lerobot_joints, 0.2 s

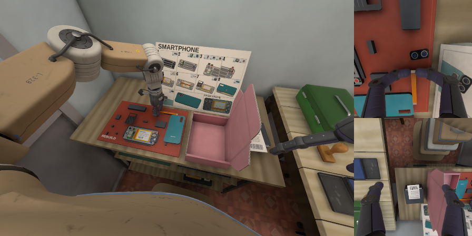R joints 147 39 -107 138 -70 43 100, 254 -240 276, 0 0 -100, 0 100 0, 126, tips 0 -74 146, 0 74 147. L joints 93 12 -120 60 -64 16 -36, 487 217 13, 1 0 -100, 100 4 1, 8, tips 0 13 130, 0 -12 131. Torso joints 483. Base. Camera 94 18 543, 57 15 -80, 25 -97 0
{"right_j1.pos": 147.5, "right_j2.pos": 39.0, "right_j3.pos": -106.7, "right_j4.pos": 137.6, "right_j5.pos": -70.3, "right_j6.pos": 43.2, "right_j7.pos": 99.8, "right_grip.pos": 100, "right_thumb_x.pos": 0.0, "right_thumb_y.pos": -74.4, "right_thumb_z.pos": 146.1, "right_index_x.pos": 0.0, "right_index_y.pos": 73.6, "right_index_z.pos": 146.7, "left_j1.pos": 93.4, "left_j2.pos": 11.5, "left_j3.pos": -120.3, "left_j4.pos": 60.1, "left_j5.pos": -64.0, "left_j6.pos": 15.8, "left_j7.pos": -36.0, "left_grip.pos": 7, "left_thumb_x.pos": 0.0, "left_thumb_y.pos": 12.6, "left_thumb_z.pos": 130.1, "left_index_x.pos": 0.0, "left_index_y.pos": -12.3, "left_index_z.pos": 130.6, "t1.pos": 483.2, "forward.pos": 0.0, "left.pos": 0.0, "turn_left.pos": 0.0}

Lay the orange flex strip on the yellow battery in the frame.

{"right_j1.pos": 147.5, "right_j2.pos": 39.0, "right_j3.pos": -106.7, "right_j4.pos": 137.6, "right_j5.pos": -70.3, "right_j6.pos": 43.2, "right_j7.pos": 99.8, "right_grip.pos": 100, "right_thumb_x.pos": 0.0, "right_thumb_y.pos": -74.4, "right_thumb_z.pos": 146.1, "right_index_x.pos": 0.0, "right_index_y.pos": 73.6, "right_index_z.pos": 146.8, "left_j1.pos": 93.4, "left_j2.pos": 11.6, "left_j3.pos": -120.3, "left_j4.pos": 60.1, "left_j5.pos": -64.0, "left_j6.pos": 15.8, "left_j7.pos": -36.0, "left_grip.pos": 1, "left_thumb_x.pos": 0.0, "left_thumb_y.pos": 8.6, "left_thumb_z.pos": 130.1, "left_index_x.pos": 0.0, "left_index_y.pos": -7.4, "left_index_z.pos": 130.6, "t1.pos": 483.2, "forward.pos": 0.1, "left.pos": -0.2, "turn_left.pos": 0.0}
